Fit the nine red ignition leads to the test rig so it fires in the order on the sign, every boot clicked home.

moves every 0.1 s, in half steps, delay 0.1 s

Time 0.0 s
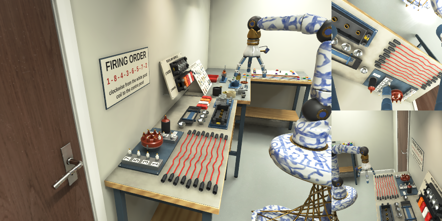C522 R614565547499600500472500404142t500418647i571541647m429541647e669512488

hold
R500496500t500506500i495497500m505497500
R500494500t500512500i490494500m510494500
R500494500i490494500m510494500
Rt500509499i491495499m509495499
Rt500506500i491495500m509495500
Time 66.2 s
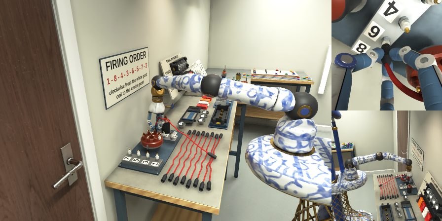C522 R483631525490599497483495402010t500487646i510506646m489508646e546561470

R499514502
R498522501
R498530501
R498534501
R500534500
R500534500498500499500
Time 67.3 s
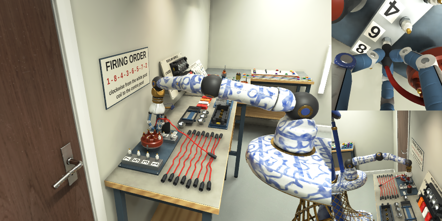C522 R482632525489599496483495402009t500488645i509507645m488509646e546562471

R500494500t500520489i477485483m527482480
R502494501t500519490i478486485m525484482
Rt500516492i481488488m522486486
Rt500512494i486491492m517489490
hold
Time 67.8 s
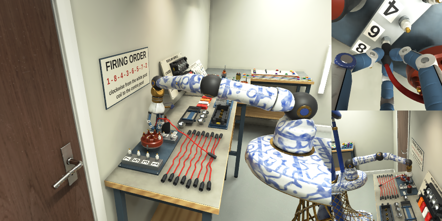C522 R482631525490599496483494402011t500487646i511507646m488508647e546561470

Rt500512494i486491492m516489490
hold
R502496501t500511494i487491492
R502494501
Rt500512494i486491491m517489490
Rt500514493i484490490m519488488
Rt500515492i482489489m520487487
Rt500516492i482489488m521487486
Rt500514493i484490490m519488488
Rt500505497i494496495m508494494
Rt500494499i505502499m497501498
Rt500491500i509504500m492503499
Rt500490500i509505500m492503499
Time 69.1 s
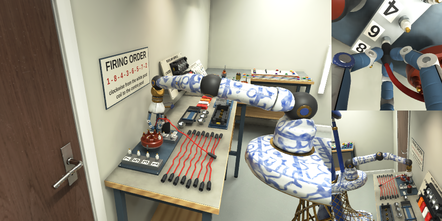C522 R482631525490599496483494402015t500484646i513508646m486509646e546561470

Rt500494501i507504501m493503500
Ri503502501m497501501
Rt500501501m500500501
Rt500501500
Rm501500500
R501496502
R501488502
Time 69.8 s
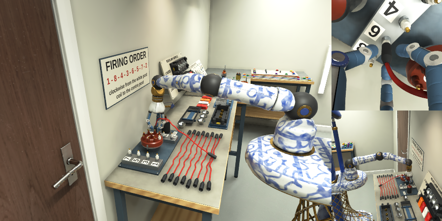C522 R483631525490599496483494402030t500477647i521512647m480511647e546561470

R504472509
R506454516
R508440529501500504500
R511430543502500507500
R516434546504506507500
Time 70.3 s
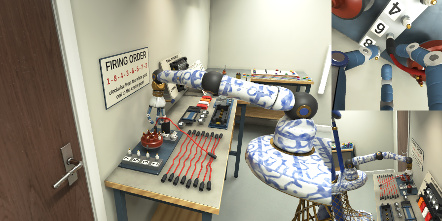C522 R484622528489599496483494402030t500477647i521512647m480511647e548558473

R525450536503514505500
R534470512499524498500
R542490483495534488500
R549506460495542480500
R553516444494548476500
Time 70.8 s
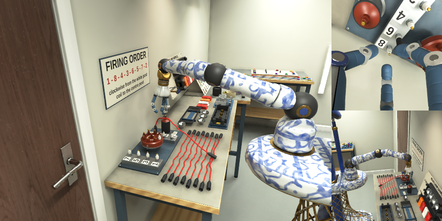C522 R491611534488599498467494406030t500477647i520512647m480512647e550550472

R555518439493550473500
R557520437496552472500
R557520437498552470500
R558520435501552469500
R557522437501550467500
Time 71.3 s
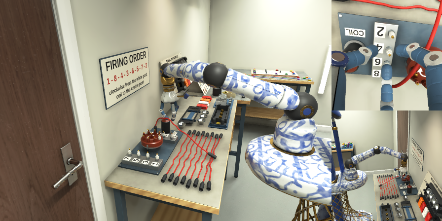C522 R506616519508600495429502429030t500477647i520512647m480512647e546547456

R557522437503550468500
R555522437507550469500
R557520437509548467500
R558522435511548468500
R557522437514548466500
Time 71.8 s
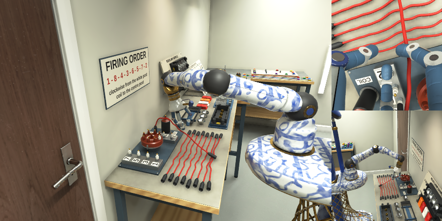C522 R521622503531595490409526467030t500477647i520512647m480512647e544551441

R557522437514548466500
R556524441516546467500
R550528448515542469500
R544534456515536471500
R533532470513526477500
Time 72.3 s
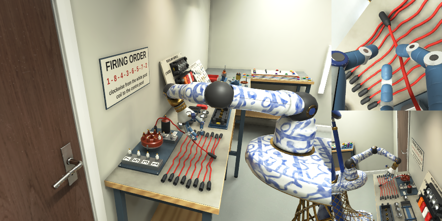C522 R536628487550585484415552509030t500477647i520512647m480512647e544559427

R522528481508516486500
R513518491504510493500
R504510499
hold
hold
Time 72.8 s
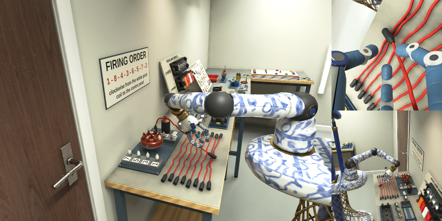C522 R541633482557580482424560525030t500477647i520512647m480512647e543565424

hold
hold
hold
R498500499
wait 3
R507510498
R514520494
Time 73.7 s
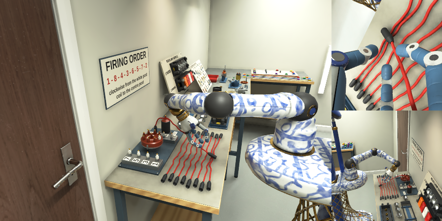C522 R541634482557580482424560524030t500477647i520512647m480512647e543565425

R522534490499502498500
R527544487
R529546487
R526540489500502500500
R521530491
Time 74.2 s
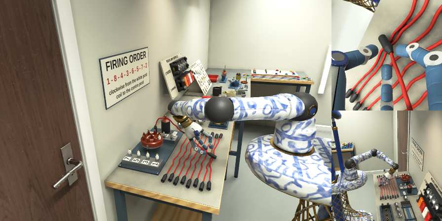C522 R546643480558579481425561525030t500477647i520512647m480512647e543569422

R516522496
R511514497
R507508498
hold
hold
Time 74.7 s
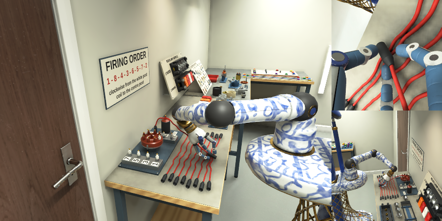C522 R550648478558579480425561525030t500477647i520512647m480512647e543572420

hold
Rt500505500i495497500m505497500
hold
Rt500505500
Rt500505500i495497500m505497500
Rt500505500i495497500m505497500
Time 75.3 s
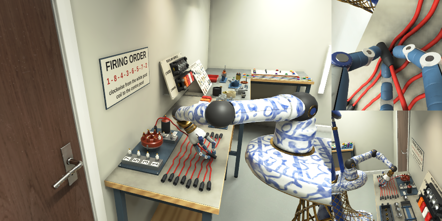C522 R550648478558579480425561525020t500482647i516509647m485509647e543572420

Rt500505500i495497500m505497500
Rt500501499i499499499m502499499
Rt500512494i485491491m516491490
Rt500523486i472484478m529483477
Rt500531479i464480468m536479467
